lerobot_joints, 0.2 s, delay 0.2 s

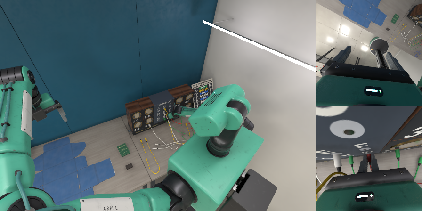R joints 23 45 -43 79 26 -50 49, 637 -445 88, 50 -15 -85, -28 -96 0, 11. L joints -18 137 33 87 134 -98 21, 526 398 780, 0 0 -100, 0 -100 0, 110. Torso joints 867. Base. Camera -34 391 1283, 50 -50 -70, -70 -71 1
{"right_j1.pos": 22.8, "right_j2.pos": 44.9, "right_j3.pos": -43.0, "right_j4.pos": 78.9, "right_j5.pos": 26.0, "right_j6.pos": -50.2, "right_j7.pos": 49.0, "right_grip.pos": 10, "left_j1.pos": -18.1, "left_j2.pos": 136.8, "left_j3.pos": 33.1, "left_j4.pos": 86.7, "left_j5.pos": 133.9, "left_j6.pos": -97.7, "left_j7.pos": 21.2, "left_grip.pos": 100, "t1.pos": 867.3, "forward.pos": 0.0, "left.pos": 0.0, "turn_left.pos": 0.0}

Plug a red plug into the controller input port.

{"right_j1.pos": 22.7, "right_j2.pos": 44.8, "right_j3.pos": -42.7, "right_j4.pos": 78.9, "right_j5.pos": 25.1, "right_j6.pos": -49.7, "right_j7.pos": 49.5, "right_grip.pos": 0, "left_j1.pos": -18.2, "left_j2.pos": 136.9, "left_j3.pos": 33.1, "left_j4.pos": 86.6, "left_j5.pos": 133.9, "left_j6.pos": -97.6, "left_j7.pos": 21.1, "left_grip.pos": 100, "t1.pos": 867.3, "forward.pos": 0.2, "left.pos": -0.1, "turn_left.pos": 0.0}
